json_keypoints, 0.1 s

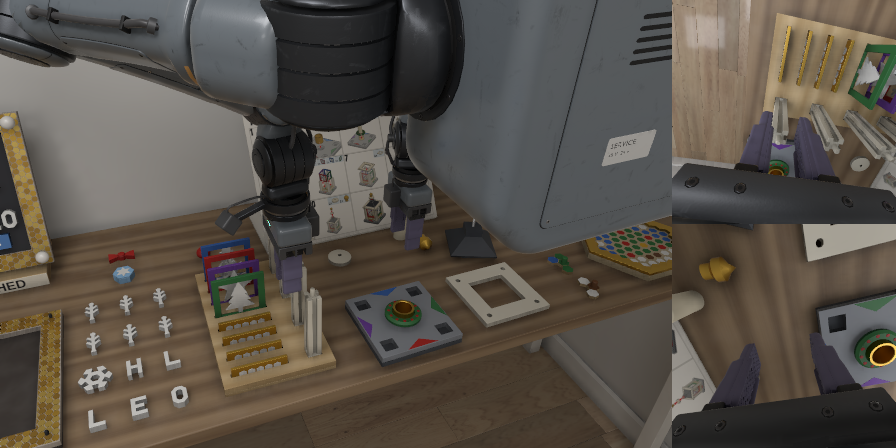R 425 -86 105, 0 0 -100, -100 6 0, 55. L 283 205 189, 0 -1 -100, 100 -5 0, 26. Base. Camera -377 420 749, 76 -34 -55, -40 -92 2
{"right": {"points": [425.0, -85.5, 224.9, 462.1, -87.9, 104.8, 387.2, -83.5, 105.0]}, "left": {"points": [282.9, 205.4, 308.8, 306.1, 203.6, 188.8, 260.2, 205.9, 188.7]}, "base": [0.0, 0.0, 0.000]}

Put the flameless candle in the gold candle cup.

{"right": {"points": [467.4, -107.9, 235.9, 504.8, -110.5, 115.8, 429.9, -106.1, 115.9]}, "left": {"points": [283.0, 205.3, 308.7, 306.2, 203.5, 188.8, 260.3, 205.9, 188.7]}, "base": [-0.1, 0.1, 0.000]}
